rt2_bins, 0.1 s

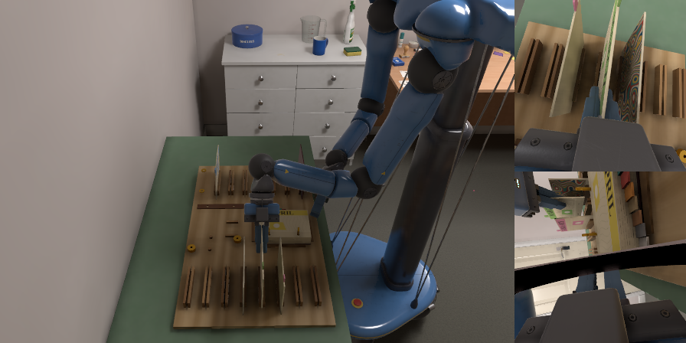R 321 204 67, 41 87 -26, 4 -31 -95, 15. L 500 397 117, 2 64 -77, 100 -1 2, 6. Base. Camera 525 1143 973, -1 -79 -62, -100 2 0

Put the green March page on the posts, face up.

0 128 128 128 128 128 128 213 128 128 131 128 128 128 254 128 128 128
